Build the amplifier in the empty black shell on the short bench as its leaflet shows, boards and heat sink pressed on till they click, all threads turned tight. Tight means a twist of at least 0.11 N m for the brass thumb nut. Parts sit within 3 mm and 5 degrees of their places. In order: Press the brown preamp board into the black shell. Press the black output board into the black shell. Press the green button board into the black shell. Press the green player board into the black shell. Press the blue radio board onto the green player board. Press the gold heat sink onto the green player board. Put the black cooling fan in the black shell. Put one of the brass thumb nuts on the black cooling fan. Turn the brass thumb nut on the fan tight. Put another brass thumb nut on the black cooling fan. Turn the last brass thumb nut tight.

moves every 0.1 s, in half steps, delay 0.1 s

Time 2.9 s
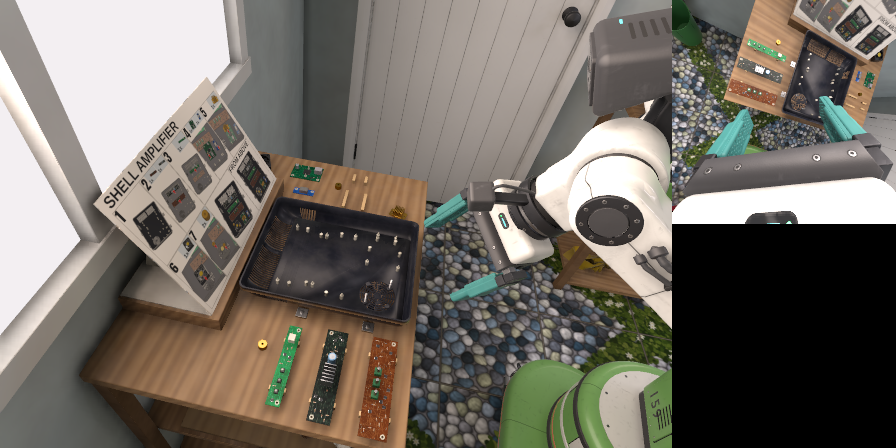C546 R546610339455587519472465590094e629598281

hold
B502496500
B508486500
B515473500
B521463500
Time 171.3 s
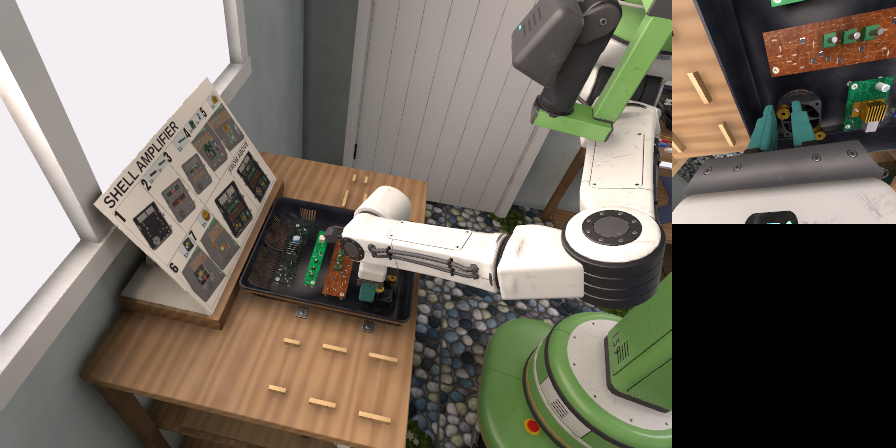C546 R531684375500600500517500599024e589591327

hold
hold
R500500500500454500500
R500500500500408500500e504508499
R500498500502388499500
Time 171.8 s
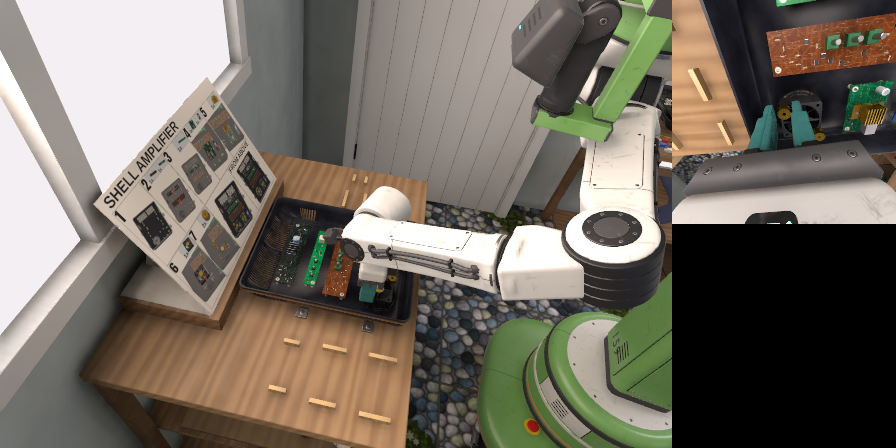C546 R531685375500600501494499600024e589592327

R500498500500386500500
R500500500500386500500e504516501
R501500502499386498500
R500500500499386498500
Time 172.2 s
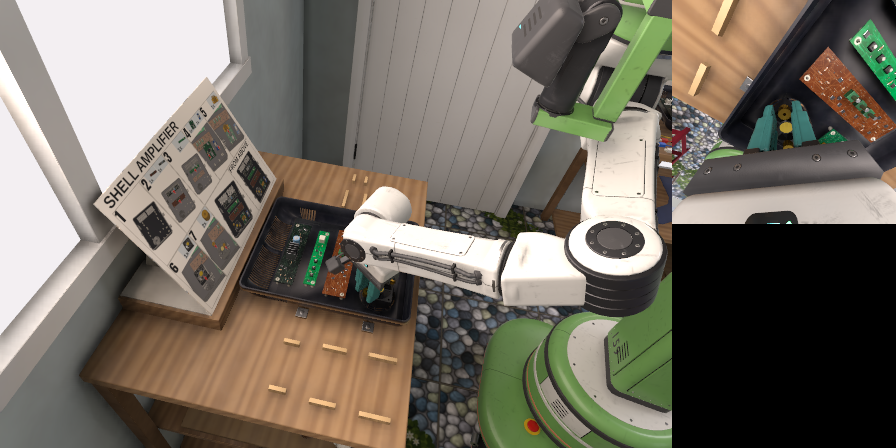C546 R531684375500600501422499563024e591596327

R500500500500386500500
R500500500500386500500e508520500
R500498500500386500500
R501500502500386500500
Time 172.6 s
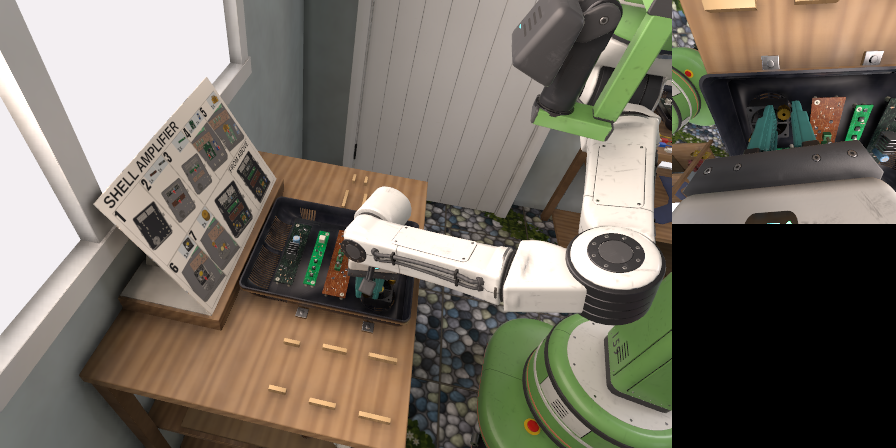C546 R531685375500600501401500484024e593600327

R501500502499386498500e507524502
R500500500501386498500
R499498498500386500500e511522501
R502500499500386500500
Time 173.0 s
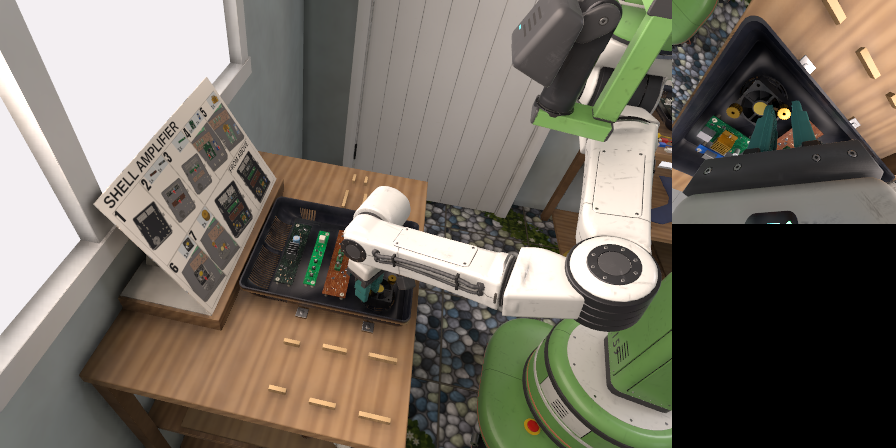C546 R530684375500600501446501416024e595606327

R501500502500386500500
R500500500499386498500e508530506
R500498500501386498500
R500500500500386500500e512528505
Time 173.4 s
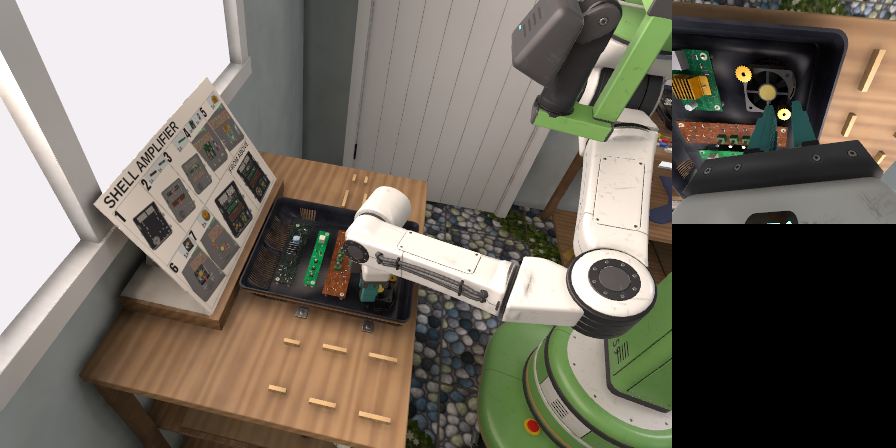C546 R531684375500600501526501403024e598613328

R500500500500386500500
R500498500500386500500
R501500502500386500500e511538511
R501500502499386498500
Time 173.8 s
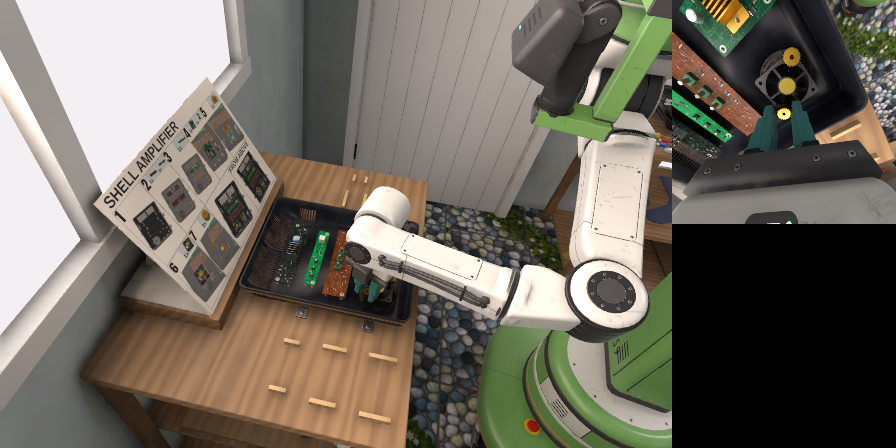C546 R531684375500600501589501455024e600620330

R500500500501386498500e510536514
R499500498500386500500
R500500500500386500500
R501500502500386500500e510544522
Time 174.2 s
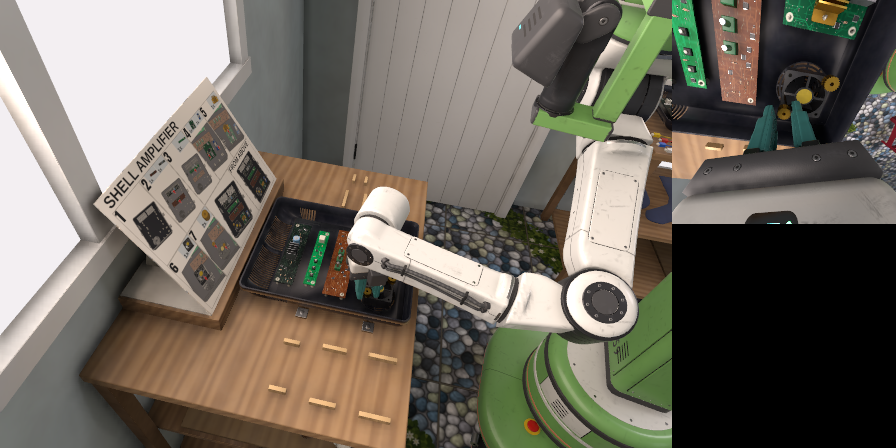C546 R531685375500600501593500536024e603629334

R502498499499394498500
R502498499499434498500
R500500500500476500500
hold
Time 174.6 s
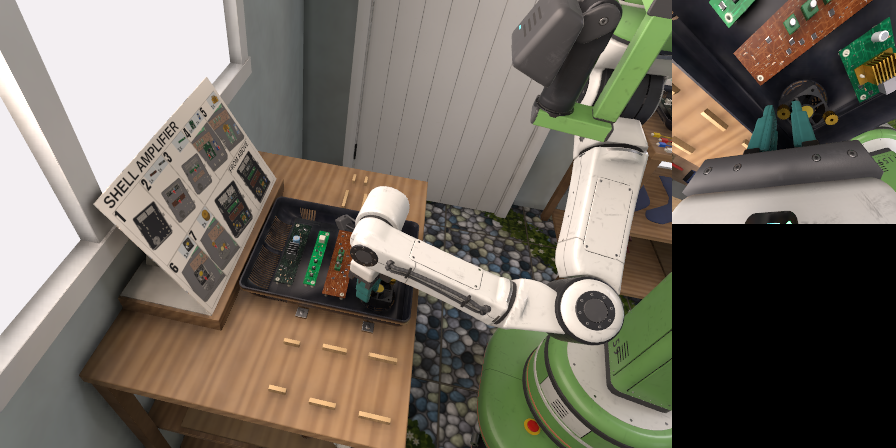C546 R531684375500600501556499583024e604635337

R500500500500500500484
hold
hold
hold
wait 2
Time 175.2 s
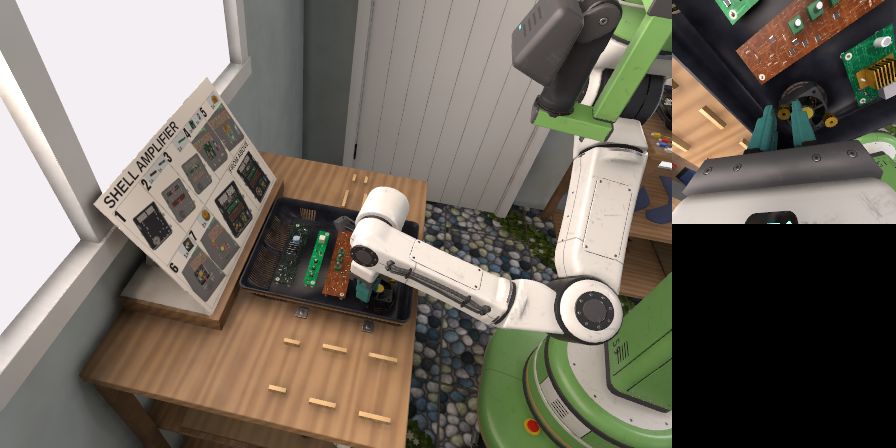C546 R531684375500600501556499583020e604635337

hold
hold
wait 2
R500500500500546500500e494476487
R500500500499592502500
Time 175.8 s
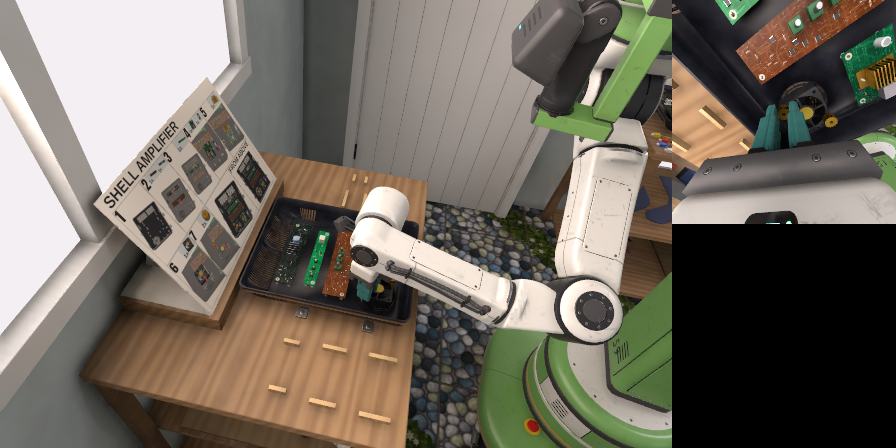C546 R531684375500600501559499581017e604633336

R500500500499612502500e490454476
R500498500500614500500
R500498500500614500500e487456481
R500498500501614502500
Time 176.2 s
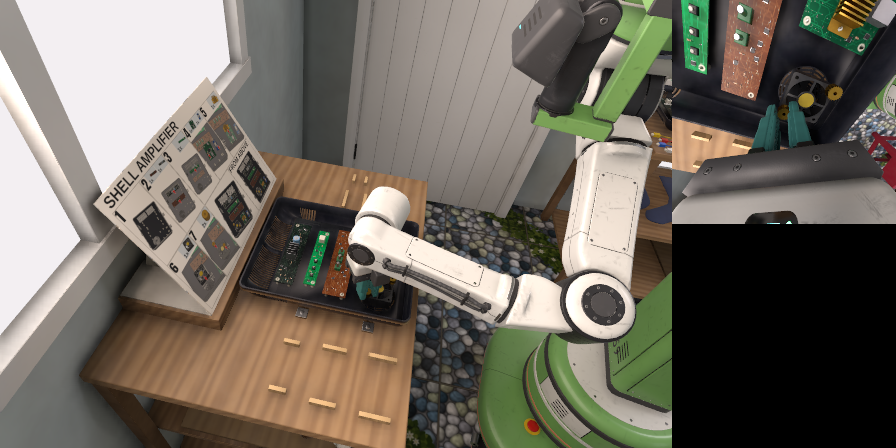C546 R531685375500600501599500513017e601624332

R500498500499614502500e488458485
R500498500499614502500
R500498500500614500500
R500498500500614500500e485462491
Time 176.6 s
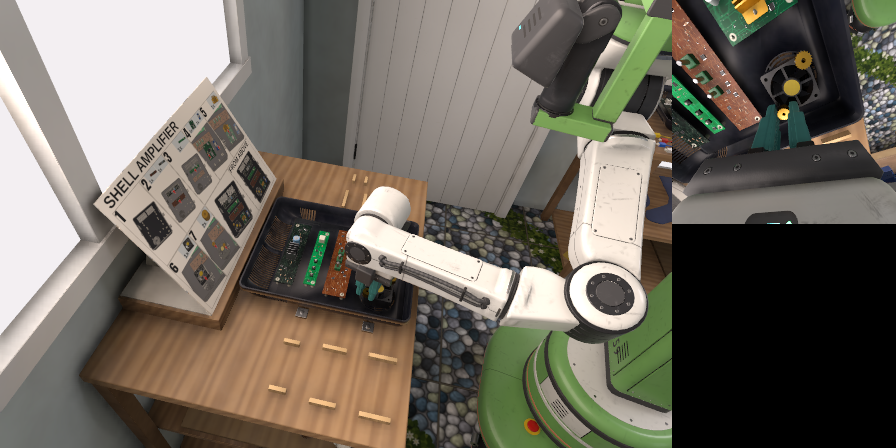C546 R531685375500600501576501435017e599616329

R500498500501614502500
R500498500501614502500e488462493
R500498500499614502500
R500498500499614502500
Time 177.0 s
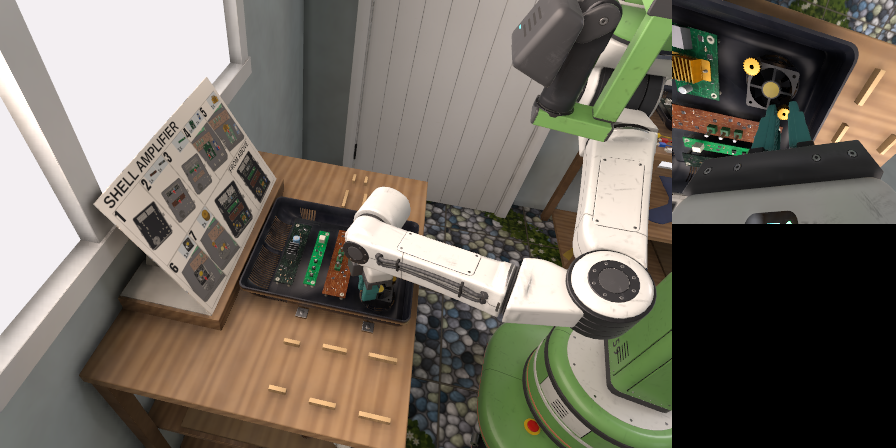C546 R531685375500600501503501400017e596608328

R500498500499614502500
R500498500498614501500e485470498
R500498500498614501500
R500498500500614500500e487466497
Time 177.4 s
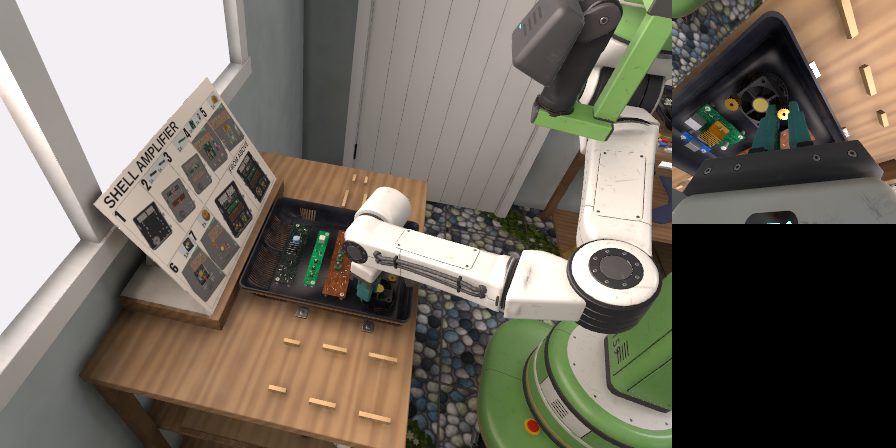C546 R531685375500600501428501431017e594603327

R500498500501614502500
R500498500501614502500
R500498500499614502500
R500498500499614502500e490476501
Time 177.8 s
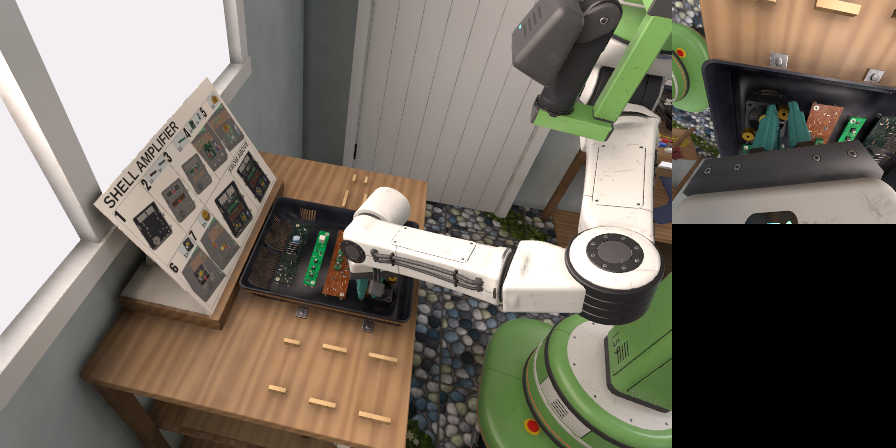C546 R531685375500600501400500507017e592598327

R500498500501614502500
R500498500501614502500
R500498500501614502500e494478500
R500498500501614502500
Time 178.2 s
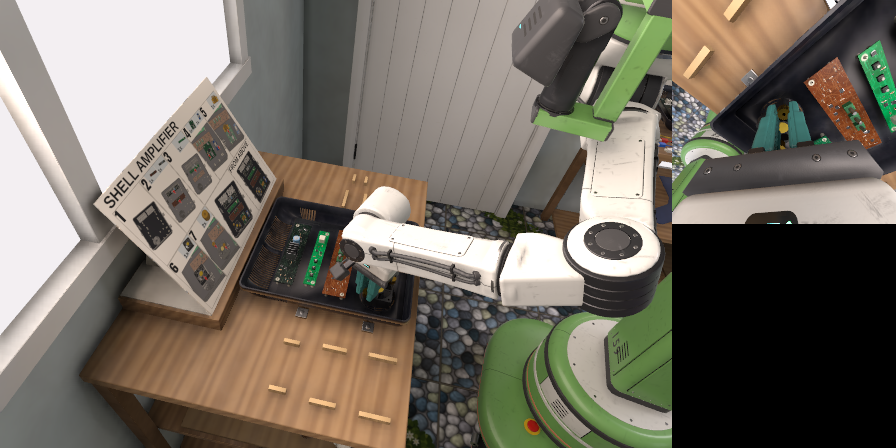C546 R531685375500600501439500579017e590593327

R500498500501614502500
R500498500501608502510
R500498500500568500507
R500498500500526500500
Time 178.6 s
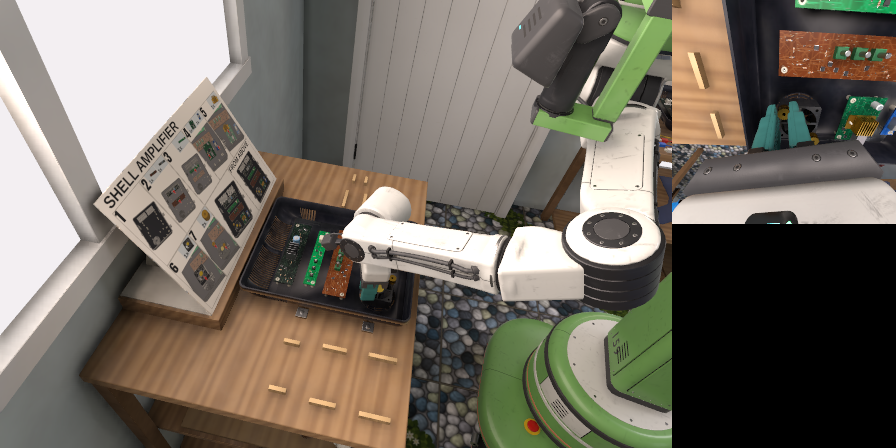C546 R531685375500600501512499599017e589591327

hold
hold
hold
hold
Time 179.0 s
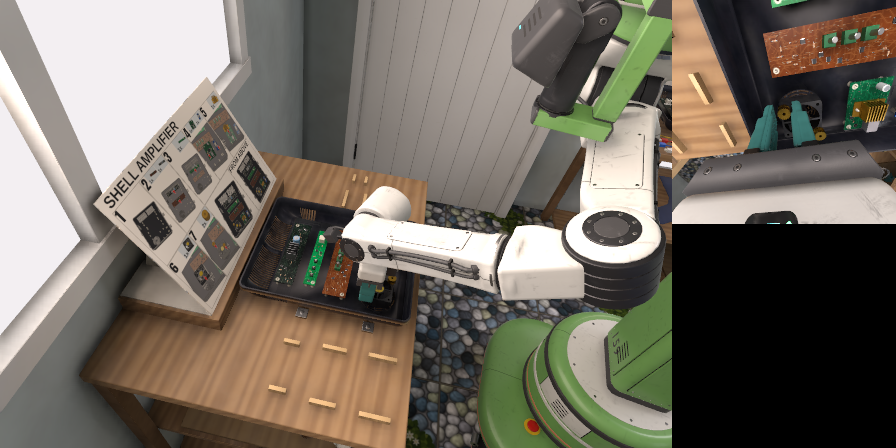C546 R531684375500600501517499599024e589591327

hold
R500500500500454500500e500500500
R500500500500410500500
R500500500500392500500
R500498500502392499500e508512498
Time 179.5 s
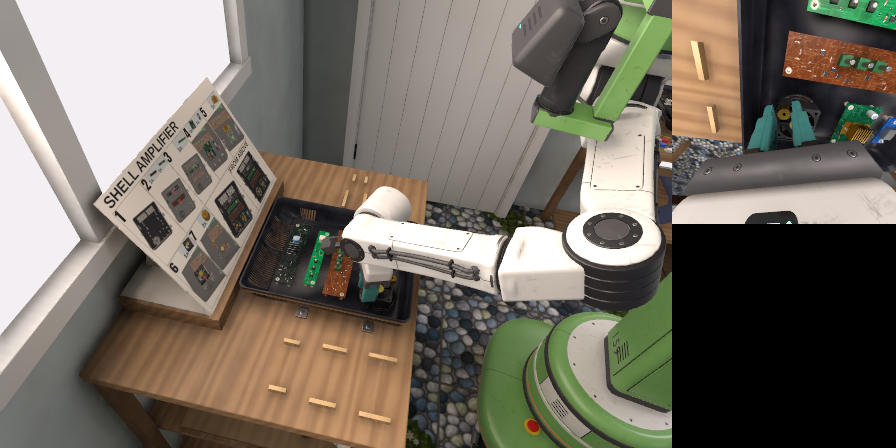C546 R531685375500600501466499594024e590593327

R500498500499392498500
R500500500499390498500
R501500502500390500500
R502498499500390500500e508518500
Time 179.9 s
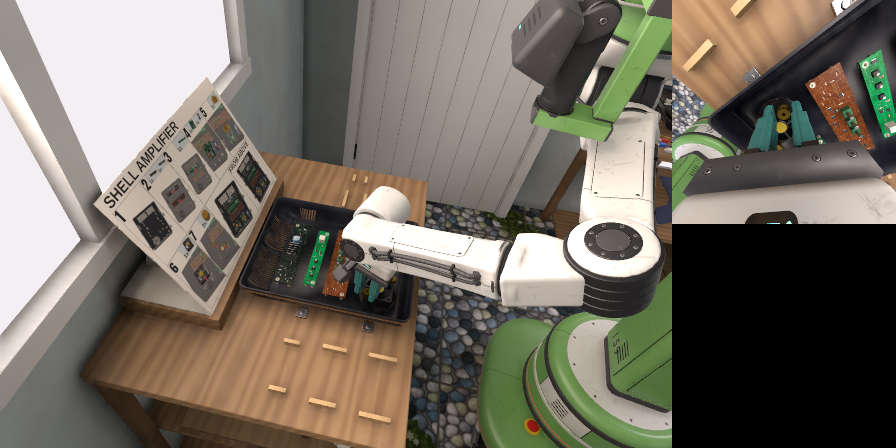C546 R531684375500600501409499541024e591597327

R502500499499392498500
R500500500500392500500e506516500
R500500500500390500500
R501500502500390500500
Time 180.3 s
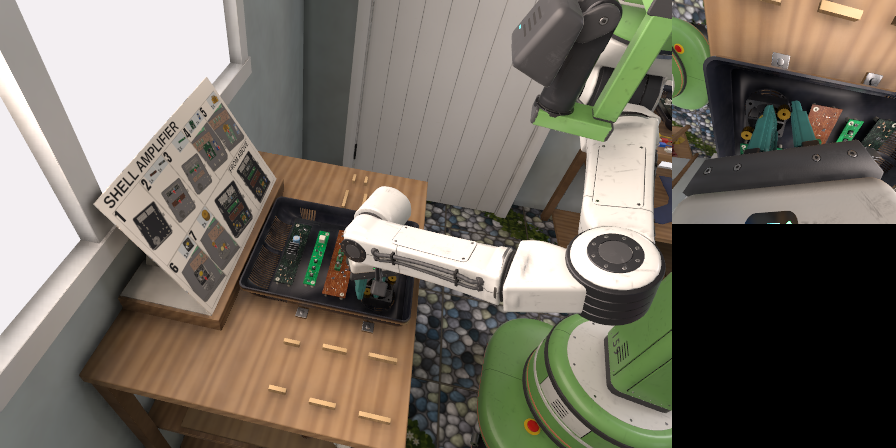C546 R531684375500600501407500463024e593600327

R501500502501392498500e509524502
R500498500501392498500
R499498498500390500500
R500500500500390500500e513524501
